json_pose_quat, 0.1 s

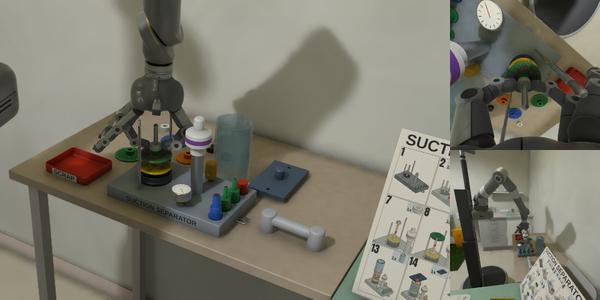R 452 -231 109, -1 3 -100, -26 96 4, 21, tips 0 -25 157, 30 120 161, 0 20 160, -30 117 163. Base. Camera -741 -644 782, 86 18 -47, 24 -97 6
{"arm": {"position": [0.452, -0.231, 0.109], "rotation": [0.002, 0.131, -0.991, -0.018], "gripper": 0.021, "thumb": [0.000, -0.025, 0.157], "index": [0.030, 0.120, 0.161], "middle": [0.000, 0.020, 0.160], "ring": [-0.030, 0.117, 0.163]}, "base": [0.000, 0.000, 0.000]}

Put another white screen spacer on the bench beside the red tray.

{"arm": {"position": [0.452, -0.232, 0.109], "gripper": 0.018, "thumb": [0.000, -0.023, 0.157], "index": [0.030, 0.114, 0.166], "middle": [0.000, 0.017, 0.160], "ring": [-0.030, 0.114, 0.166]}}
